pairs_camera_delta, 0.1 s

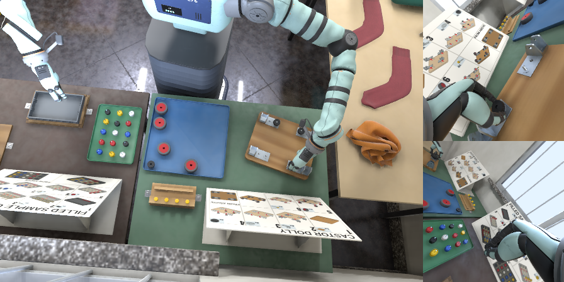R -469 -141 915, 0 47 88, 38 81 -44, 0, tips 12 34 104, 18 42 105, 4 41 105. L 302 86 1078, -5 31 95, 57 -77 28, 11, tips 14 -23 105, 13 -57 105, 6 -36 61. Base. Camera 1065, 6 -32 -94

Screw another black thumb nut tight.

R: position x=+0 y=+0 z=+0 rotation rx=+0.0 ry=+0.1 rz=+0.0 thumb thumb_x=+0 thumb_y=+4 thumb_z=-1 index index_x=+0 index_y=-3 index_z=-1 middle middle_x=+0 middle_y=-1 middle_z=+0 | L: position x=-1 y=+1 z=-1 rotation rx=-1.9 ry=+8.1 rz=+26.2 grip=-11 thumb thumb_x=+0 thumb_y=-5 thumb_z=-2 index index_x=+1 index_y=+8 index_z=-2 middle middle_x=+0 middle_y=+0 middle_z=-3 | base forward=+0 left=+0 turn_left=+0.0
